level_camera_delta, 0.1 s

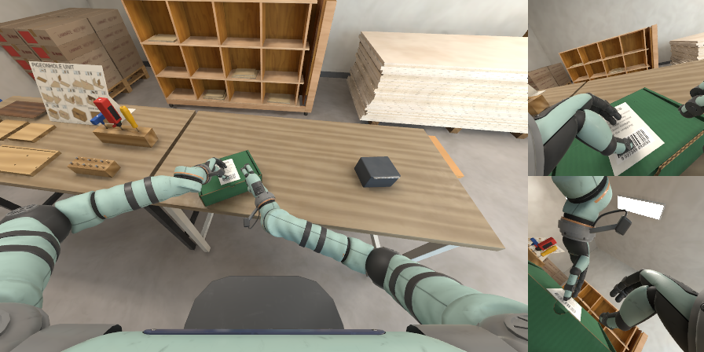R -65 486 390, -38 50 78, -22 -87 45, 30, tips 13 18 105, 18 60 105, 3 61 105. L -149 518 435, 47 84 26, 33 11 -94, 36, tips 12 -15 105, 17 -63 105, 3 -64 106. Base. Head 0 49. Camera 610, 0 78 62, 100 0 0

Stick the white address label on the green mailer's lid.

R512496513500500500512t500492500i500509500m500508500 L487476493498502503513t500509500i500492500m498491501 B500500500
